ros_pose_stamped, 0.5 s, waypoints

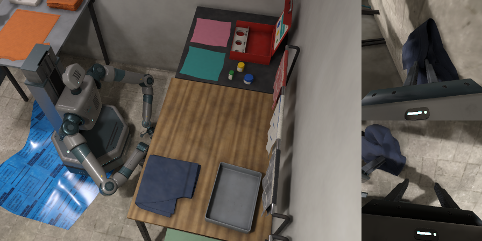R 509 -170 230, 0 0 -100, 0 -100 0, 89. L 555 69 38, 63 -51 -59, -46 37 -81, 23. Base. Camera 1029 -1123 2436, -14 53 -84, 97 22 -2
right_pose: {position: {x: 0.5088, y: -0.1701, z: 0.2301}, orientation: {x: -1.000, y: -0.001, z: 0.000, w: 0.000}}
right_gripper: {position: 0.0885}
left_pose: {position: {x: 0.5547, y: 0.0689, z: 0.0383}, orientation: {x: -0.383, y: 0.805, z: -0.407, w: 0.196}}
left_gripper: {position: 0.0232}
base: {forward: 0.0000, left: 0.0000, turn_left: 0.000}

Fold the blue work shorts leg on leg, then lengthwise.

right_pose: {position: {x: 0.5088, y: -0.1701, z: 0.2300}, orientation: {x: -1.000, y: -0.001, z: 0.000, w: 0.000}}
left_pose: {position: {x: 0.5560, y: 0.0671, z: 0.0365}, orientation: {x: -0.384, y: 0.806, z: -0.407, w: 0.196}}
left_gripper: {position: 0.0069}
base: {forward: -0.0001, left: 0.0001, turn_left: 0.000}
